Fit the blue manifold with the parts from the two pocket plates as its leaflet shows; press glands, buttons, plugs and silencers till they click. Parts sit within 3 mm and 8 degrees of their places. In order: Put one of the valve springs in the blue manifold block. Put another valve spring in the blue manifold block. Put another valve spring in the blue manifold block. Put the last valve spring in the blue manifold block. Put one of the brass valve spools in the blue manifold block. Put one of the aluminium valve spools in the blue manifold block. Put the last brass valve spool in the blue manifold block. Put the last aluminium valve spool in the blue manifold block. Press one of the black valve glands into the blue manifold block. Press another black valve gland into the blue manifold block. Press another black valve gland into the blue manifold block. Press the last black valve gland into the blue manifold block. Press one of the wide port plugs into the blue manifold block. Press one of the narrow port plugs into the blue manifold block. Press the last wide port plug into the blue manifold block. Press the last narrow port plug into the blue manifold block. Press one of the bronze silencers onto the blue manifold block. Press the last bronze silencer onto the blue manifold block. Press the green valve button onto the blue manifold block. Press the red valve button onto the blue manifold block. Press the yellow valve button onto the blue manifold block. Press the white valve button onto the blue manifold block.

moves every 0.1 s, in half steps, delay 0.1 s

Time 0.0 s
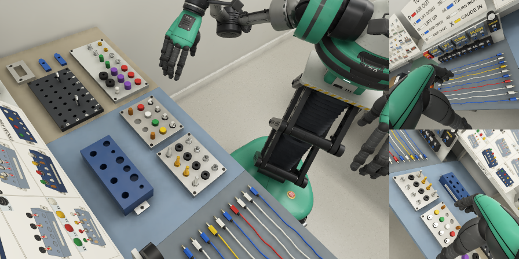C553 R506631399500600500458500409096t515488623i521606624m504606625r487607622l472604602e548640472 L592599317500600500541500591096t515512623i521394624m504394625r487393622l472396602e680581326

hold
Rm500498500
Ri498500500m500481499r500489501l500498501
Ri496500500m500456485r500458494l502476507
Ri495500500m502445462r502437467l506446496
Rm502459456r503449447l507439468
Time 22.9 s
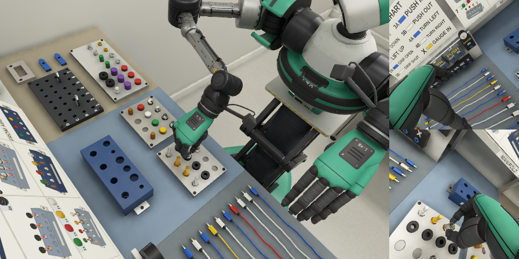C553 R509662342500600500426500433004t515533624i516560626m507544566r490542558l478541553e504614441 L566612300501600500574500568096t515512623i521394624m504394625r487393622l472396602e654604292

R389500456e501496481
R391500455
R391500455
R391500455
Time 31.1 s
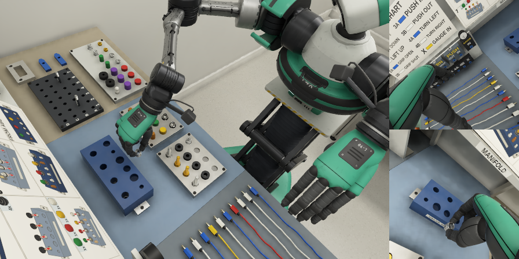C553 R474662341501600501426501433004t515534625i515560626m507545565r490541558l479540553e504614441 L566612300501600500574500568096t515512623i521394624m504394625r487393622l472396602e654604292

R415508470
R431514475
R459520485
R483522493
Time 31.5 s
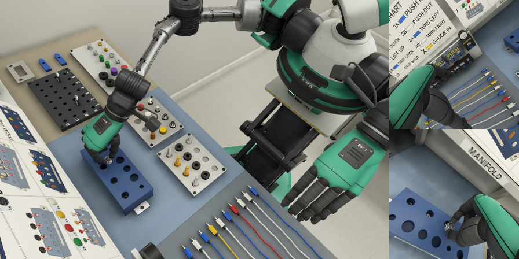C553 R458664335501600500426501433004t515534625i515560626m507545565r490541558l479540553e505616431 L566612300501600500574500568096t515512623i521394624m504394625r487393622l472396602e654604292

R496514497
hold
hold
hold
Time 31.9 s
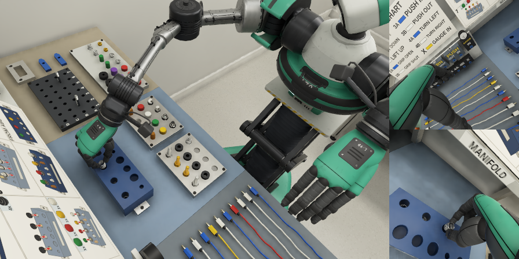C553 R457666334500600500426500433004t515534625i515560626m507545565r490541558l479540553e506617431 L566612300501600500574500568096t515512623i521394624m504394625r487393622l472396602e654604292

R501502502
R501502502499500498500
R501504502
R500508500499500498500
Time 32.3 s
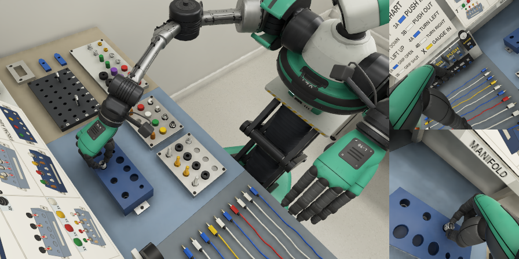C553 R457667335501600500426500433004t515534625i515560626m507545565r490541558l479540553e505617431 L566612300501600500574500568096t515512623i521394624m504394625r487393622l472396602e654604292

R500512500
R500512500
R500508500
hold
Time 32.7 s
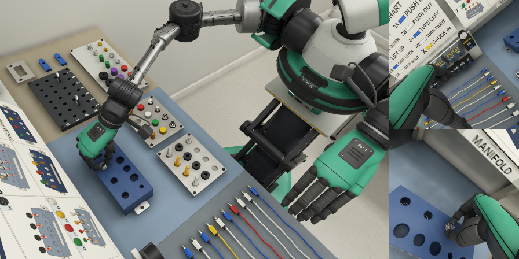C553 R457669335501600500426501433004t515534625i515560626m507545565r490541558l479540553e506618431 L566612300501600500574500568096t515512623i521394624m504394625r487393622l472396602e654604292

hold
Rt502506498i501494498
Rt500502499i500498499
Rt500499500i500501500
hold
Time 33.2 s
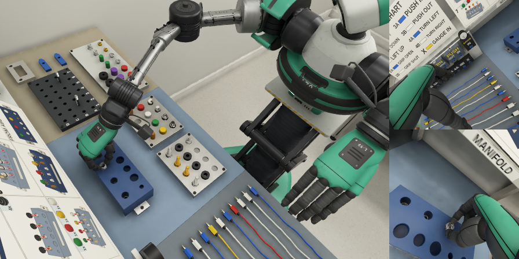C553 R457669335501600500426500433005t515533625i515560626m507545565r490541558l479540553e506618431 L566612300501600500574500568096t515512623i521394624m504394625r487393622l472396602e654604292

Rt500499500i500502500
Rt500498500i500503500
Rt500495500i499506500m500500501r500500501l500500501
Ri499506500m500501503r500500502l500500503
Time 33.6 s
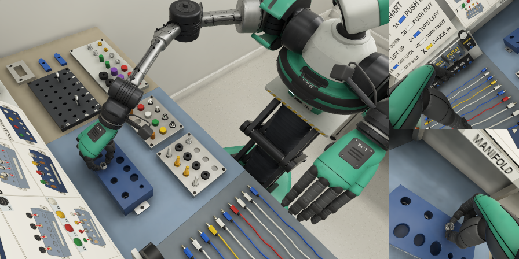C553 R457669335501600500426500433008t515531625i516562626m507545565r490541558l479540553e506618431 L566612300501600500574500568096t515512623i521394624m504394625r487393622l472396602e654604292

Rt500498500i499505500m499501504
Rt500500499m499499506r500500502l500500503
R501498502r500500502
R507486505m500499504r500500502l500500502
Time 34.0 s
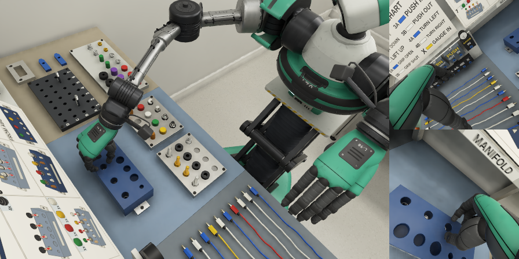C553 R457669335501600500426500433013t515528625i515567626m506544571r490541561l478540556e506618431 L566612300501600500574500568096t515512623i521394624m504394625r487393622l472396602e654604292

R516472510i500499500r500500502
R543470523i500498499m500500502r500500502l500500501e492482540
R569476538r500500502l501500501e491482561
R588488549i500498500r500500502e493490569
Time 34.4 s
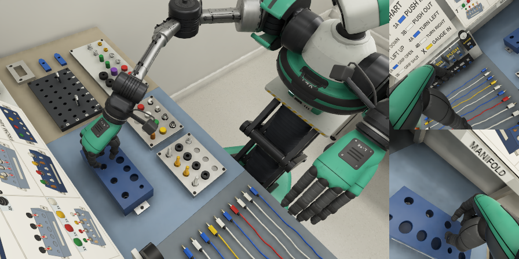C553 R463665338501600499426500433012t515528624i515567625m506543574r490541564l478540558e504615439 L566612300501600500574500568096t515512623i521394624m504394625r487393622l472396602e654604292

R596494549500500500500e497494567
R598502550r500499501l500499501
R598502550502500499500r500499501
R599502552
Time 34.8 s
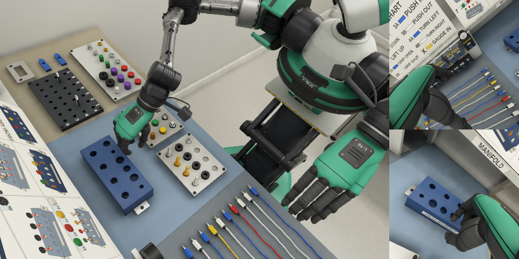C553 R482663348500600499426499433012t515528624i515566626m506543574r490541565l479540559e504615452 L566612300501600500574500568096t515512623i521394624m504394625r487393622l472396602e654604292

R599500552
R599502552502500499500e505496540
R597508551e506496529
R588524547e506506524
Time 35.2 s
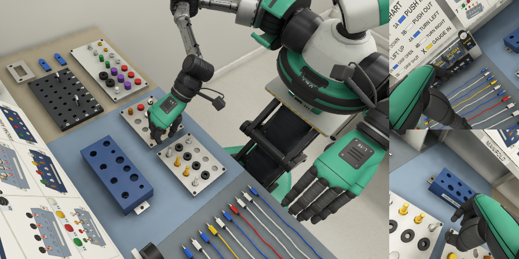C553 R502664358499600499426499433012t515528624i515566626m506543574r490540566l478539559e505615461 L566612300501600500574500568096t515512623i521394624m504394625r487393622l472396602e654604292

R574540538502500499500e504514516
R549552524
R524554512
R506540503
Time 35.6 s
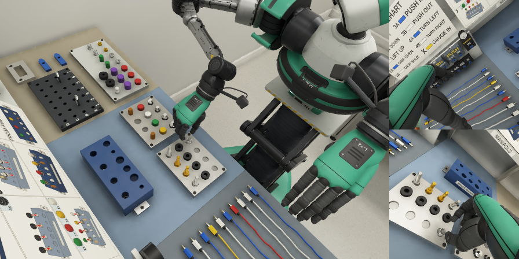C553 R515672365499600499426499433012t515528624i515566626m506543574r490540566l478539559e506618463 L566612300501600500574500568096t515512623i521394624m504394625r487393622l472396602e654604292

R502526499
R500512500
hold
hold
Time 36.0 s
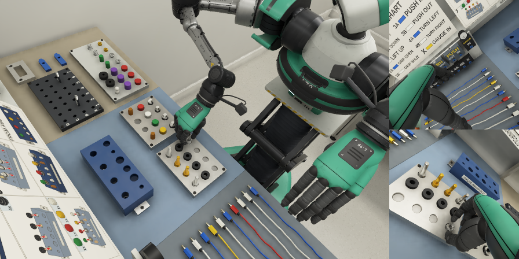C553 R516677365500600500426499433012t515528624i515566626m506543574r490540566l478539559e506620463 L566612300501600500574500568096t515512623i521394624m504394625r487393622l472396602e654604292

R500500500
R500500500t500502500i500497500
Rt500504500i500495500
Ri500494500
Rt500504500i501494500
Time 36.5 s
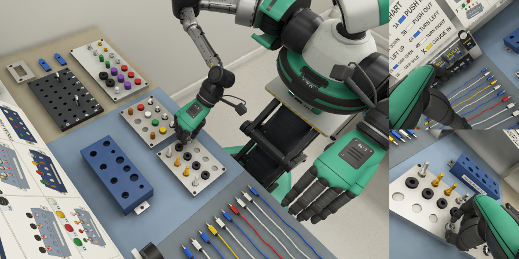C553 R516677365500600500426500433007t515531624i515561626m506544574r490540566l478539559e506620463 L566612300501600500574500568096t515512623i521394624m504394625r487393622l472396602e654604292

Rt500503500i501494500
Rt500501500i500497499
Rt501505498i501494497m500500498r500500498l501500499
Rt501506498i501494497m500500497r500500497l501500497
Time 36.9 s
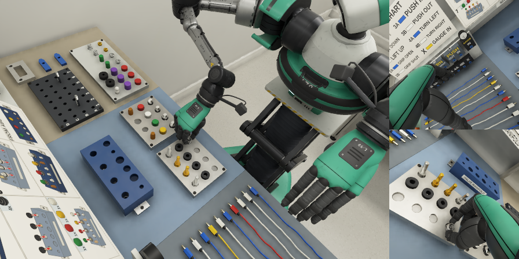C553 R516677365500600500426500433005t515531624i516559625m506544574r490540565l478539559e506620463 L566612300501600500574500568096t515512623i521394624m504394625r487393622l472396602e654604292

Rt501508498i501493498
Rm500500497r500500497l501500497
Rm500500497r500500497
Rm500500497l500500498
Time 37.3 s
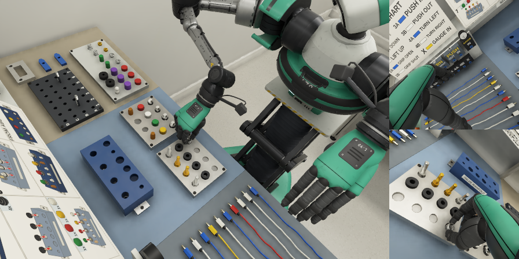C553 R516677365500600500426500433004t515532624i516559626m506544570r490540561l479539556e506620463 L566612300501600500574500568096t515512623i521394624m504394625r487393622l472396602e654604292

Rm500500497r500501498l500501498
hold
R500494500m500500497r500501498
R500486500
R500470500
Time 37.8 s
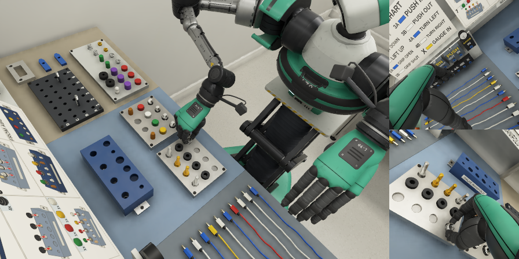C553 R516676365500600500426500433005t515532624i516559626m506544566r490541559l479540554e506619463 L566612300501600500574500568096t515512623i521394624m504394625r487393622l472396602e654604292

R493456499
R473446491
R446446483
R424460474e498478492
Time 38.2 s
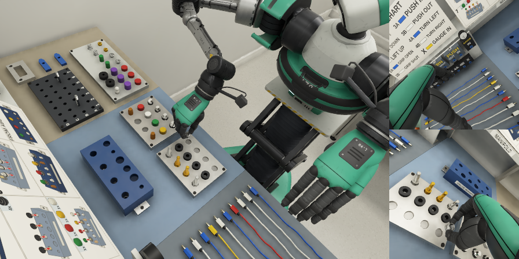C553 R510666363500600500426500433005t515532624i516559626m506544566r490541559l479540554e506616463 L566612300501600500574500568096t515512623i521394624m504394625r487393622l472396602e654604292

R407476469
R400490469
R398496469
R397500468
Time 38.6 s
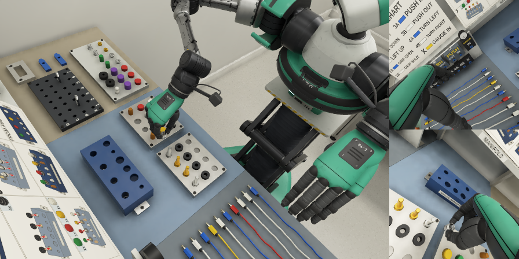C553 R490663357500600500426500433004t515532624i516559626m506544566r490541559l479540554e505614460 L566612300501600500574500568096t515512623i521394624m504394625r487393622l472396602e654604292

R397500468
R399500467e495498460
R399500467e496496453
R397500468e497500447
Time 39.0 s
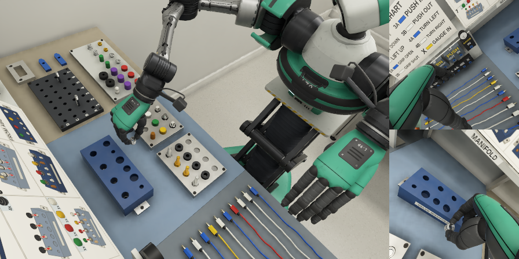C553 R469663350500600500426500433004t515532624i516559626m506544566r490541559l479540554e504614451 L566612300501600500574500568096t515512623i521394624m504394625r487393622l472396602e654604292

R400502469e500504439
R414506473e501506441
R430508478e504506451
R457516486
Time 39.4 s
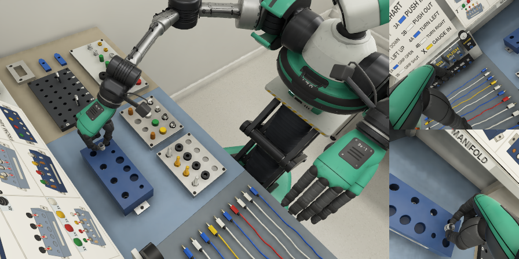C553 R451664345500600500426500433004t515532624i516559626m506544566r490541559l479540554e504615439 L566612300501600500574500568096t515512623i521394624m504394625r487393622l472396602e654605292

R478516493
R495514498
hold
hold
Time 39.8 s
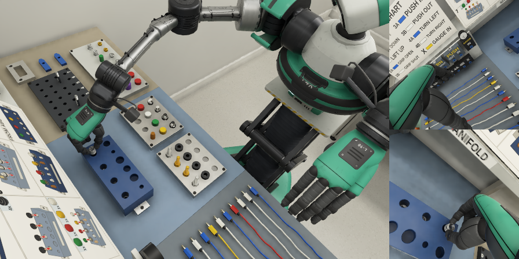C553 R448666344500600500426500433004t515532624i516559626m506544566r490541559l479540554e504616437 L566612300501600500574500568096t515512623i521394624m504394625r487393622l472396602e654604292

hold
hold
R500502500499500498500
R500504500
R501508497
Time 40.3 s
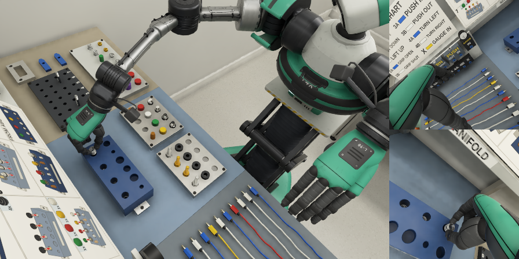C553 R448667344500600499426500433004t515532624i516559626m506544566r490541559l479540554e504617437 L566612300501600500574500568096t515512623i521394624m504394625r487393622l472396602e654605292

R502510499
R500512500
R500510500
R500504500
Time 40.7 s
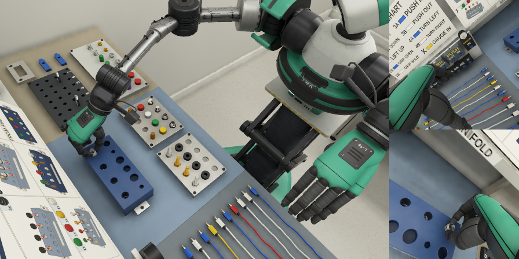C553 R448669344500600499426500433004t515532624i516559626m506544566r490541559l479540554e504618437 L566612300501600500574500568096t515512623i521394624m504394625r487393622l472396602e654605292

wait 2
Rt500504499i500497499
Rt500499500i500499500
Ri500501500
Rt500498500i500502500
Rt500498500i500503500
Rt500497500i499503500
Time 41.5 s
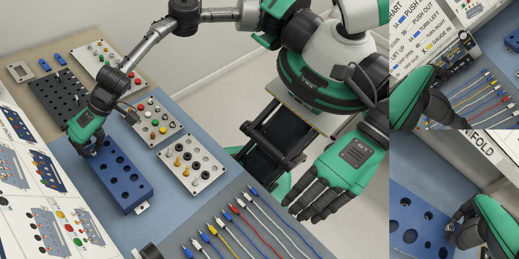C553 R448669344500600499426500433008t515530624i516560626m506544566r490541559l479540554e504618437 L566612300501600500574500568096t515512623i521394624m504394625r487393622l472396602e654605292

Ri499503500
Rt501500500
Rt500501500
Rt500501500
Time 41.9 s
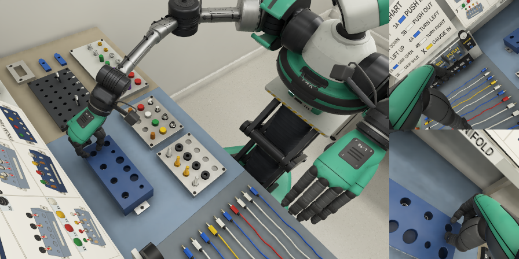C553 R448669344500600499426500433011t515528624i515563626m506544566r490541559l479540554e504618437 L566612300501600500574500568096t515512623i521394624m504394625r487393622l472396602e654605292

R504492500
R513478500
R535470498i500502500m500500502r500500502l500500502
R565474495m500498504l500500503
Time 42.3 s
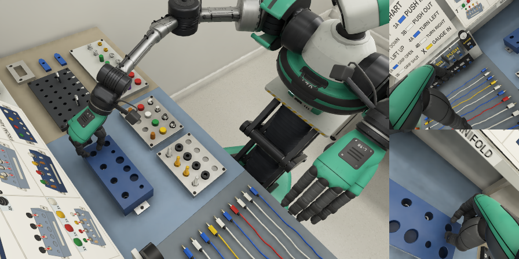C553 R450666344500600499426500433010t515528624i515563626m506544566r490541559l479540554e504616438 L566612300501600500574500568096t515512623i521394624m504394625r487393622l472396602e654604292

R591484493m500498504l500500503
R605492490m500499504r500500502l500500503
R609496488e499490512
R612500489502500499500m500500502r500500502e500490504
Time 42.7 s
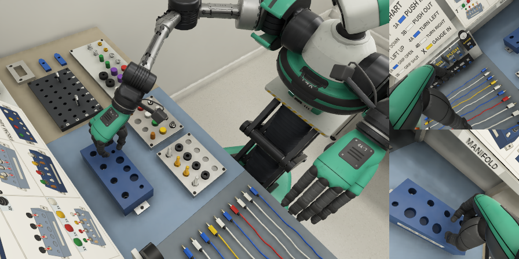C553 R469663342500600499426499433010t515528624i515565626m506542571r490541562l478540557e504615443 L566612300501600500574500568096t515512623i521394624m504394625r487393622l472396602e654604292

R612498489m500500502r500500502l500500501e500492496
R612502489
R611500487m500501502r500500502l500499501
R611500487502498499500
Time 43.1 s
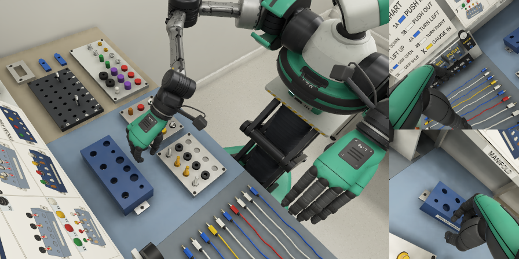C553 R491664339500600499426499433011t515528624i515565626m506542573r490541564l478540559e504614442 L566612300501600500574500568096t515512623i521394624m504394625r487393622l472396602e654604292

R603502489r500500502l501499501
R590506491501500502500m500501501r500499501
R564516494e504500473
R535532498
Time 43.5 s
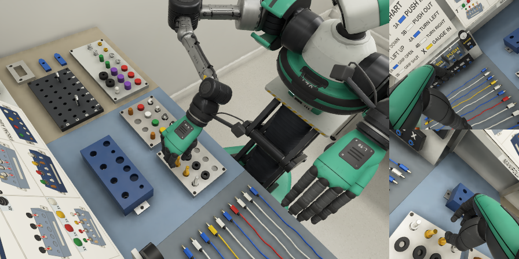C553 R512664337499600499426499433011t515528624i515565626m507543574r490540566l479539560e504615436 L566612300501600500574500568096t515512623i521394624m504394625r487393622l472396602e654604292

R513536500
R503532501
R500518500
R500508500
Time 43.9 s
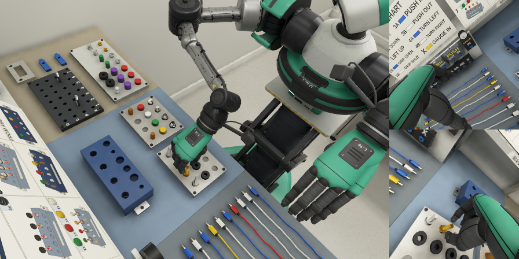C553 R514671337499600500426499433011t515528624i515565626m507544574r490540566l479539560e505617435 L566612300501600500574500568096t515512623i521394624m504394625r487393622l472396602e654604292

hold
hold
hold
Rt500505500i500494500
R497498499
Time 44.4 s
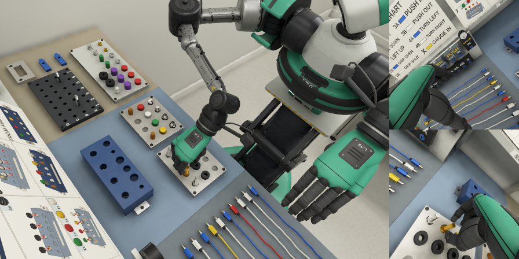C553 R515672337499600500426499433010t515529624i515564626m507544574r490540566l479539560e505617435 L566612300501600500574500568096t515512623i521394624m504394625r487393622l472396602e654604292

Rt500505500i501494500
Rt500504500i501494500
Rt500504500i501494500
Rt500504500i501494500
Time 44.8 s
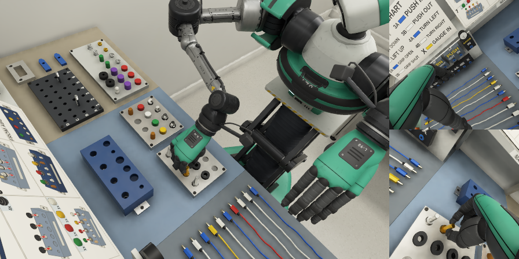C553 R514671337499600500426499433001t515534625i516557626m507544574r490540566l479539560e505617435 L566612300501600500574500568096t515512623i521394624m504394625r487393622l472396602e654604292

Rt500502499i500496498
Rt501507498i501492497m500500497r500501498l500500498
Ri501493497r500500497
R500494500t501509498i501492498m500500497l501500497
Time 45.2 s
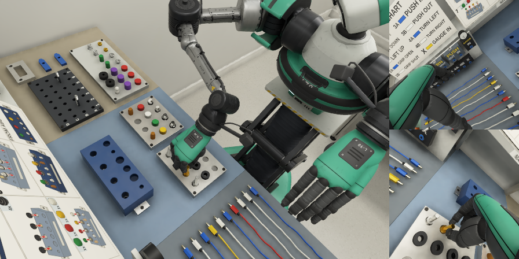C553 R514671337499600500426499433000t515535625i516556626m507544572r490541564l479539558e505617435 L566612300501600500574500568096t515512623i521394624m504394625r487393622l472396602e654604292

R500486500m500500497r500500497
R500470500m500500497r500500497l501500497
R497458499
R481446490t500507498m500500497r500501498
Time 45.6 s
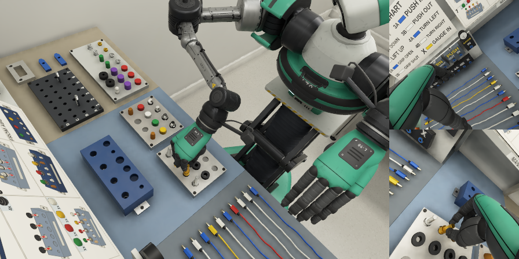C553 R514666336499600500426499433000t515535625i516556626m507544569r491540561l479539555e505616435 L566612300501600500574500568096t515512623i521394624m504394625r487393622l472396602e654604292

R459442478m500500497l500501499
R439454464e503476480
R422470455t501507498m500501498r499501498l500501499e505482475
R412486451e508494467
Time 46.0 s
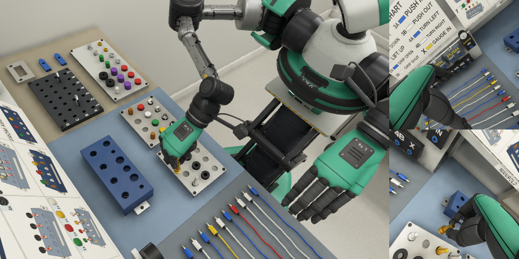C553 R502657330499600500426500433000t515535625i516556626m507544566r490541559l479540554e505611431 L566612300501600500574500568096t515512623i521394624m504394625r487393622l472396602e654604292

R409494450e509502461
R409500450e513504455
R412502451e516504449
R423504457498500501500e518504452
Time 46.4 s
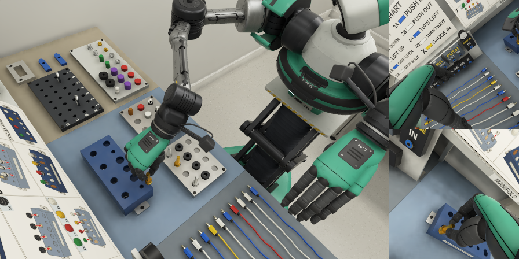C553 R483657320500600501426500433000t515535625i516556626m507545565r490542558l479540553e508612422 L566612300501600500574500568096t515512623i521394624m504394625r487393622l472396602e654604292

R440510466
R462514479
R482516491
R496512497
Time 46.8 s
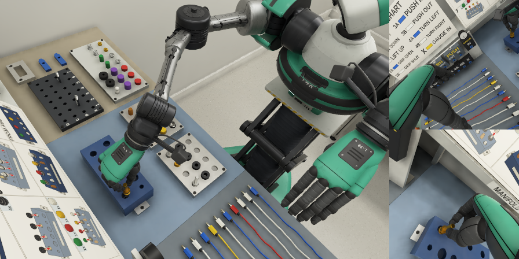C553 R475659315500600500426500433000t515535625i516556626m507545565r490542558l479540553e511613416 L566612300501600500574500568096t515512623i521394624m504394625r487393622l472396602e654604292

hold
hold
hold
hold
R498500501496500502500
